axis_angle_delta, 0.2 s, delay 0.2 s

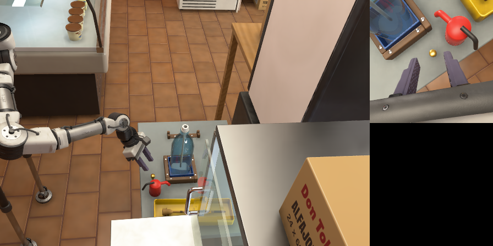R 774 -179 94, 49 -16 -86, -32 -95 -1, 40. Camera 810 -1041 1196, 8 70 -71, 100 -2 8

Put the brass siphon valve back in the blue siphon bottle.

position: -0.1 0.1 -2.4; rotation: -0.62 0.76 -0.22 0.1; gripper: 3.8
